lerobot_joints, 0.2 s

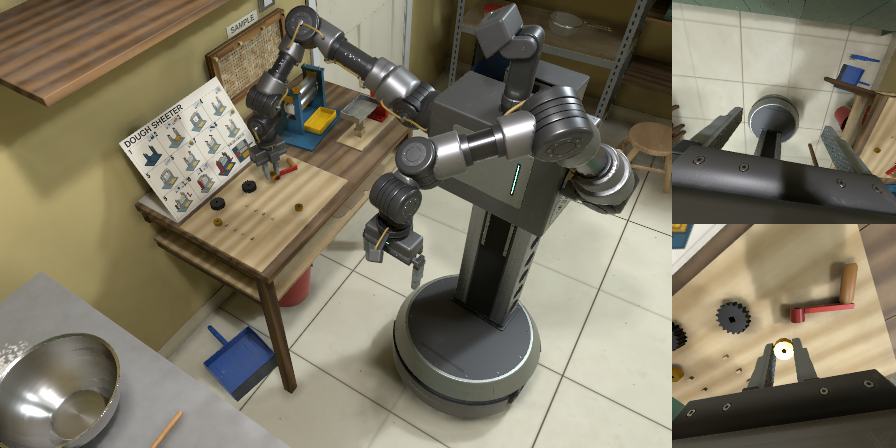R joints -10 115 -33 105 -43 13 28, 296 -653 70, 0 -1 -100, -98 21 0, 24. L joints 142 -9 -136 83 -38 57 -172, 528 7 328, 0 0 -100, 0 -100 0, 110. Torso joints 689. Base. Camera 1096 406 1213, -49 -48 -73, -66 75 -5
{"right_j1.pos": -9.8, "right_j2.pos": 115.1, "right_j3.pos": -32.6, "right_j4.pos": 105.5, "right_j5.pos": -42.9, "right_j6.pos": 13.3, "right_j7.pos": 27.9, "right_grip.pos": 22, "left_j1.pos": 142.3, "left_j2.pos": -8.9, "left_j3.pos": -136.0, "left_j4.pos": 83.4, "left_j5.pos": -38.1, "left_j6.pos": 56.8, "left_j7.pos": -172.3, "left_grip.pos": 100, "t1.pos": 688.7, "forward.pos": 0.0, "left.pos": 0.0, "turn_left.pos": 0.0}

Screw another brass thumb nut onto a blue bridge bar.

{"right_j1.pos": -3.1, "right_j2.pos": 120.8, "right_j3.pos": -42.9, "right_j4.pos": 105.8, "right_j5.pos": -38.7, "right_j6.pos": 18.3, "right_j7.pos": 14.2, "right_grip.pos": 0, "left_j1.pos": 142.3, "left_j2.pos": -8.9, "left_j3.pos": -135.9, "left_j4.pos": 83.5, "left_j5.pos": -38.2, "left_j6.pos": 56.7, "left_j7.pos": -172.2, "left_grip.pos": 100, "t1.pos": 689.4, "forward.pos": -0.2, "left.pos": 0.2, "turn_left.pos": 0.0}
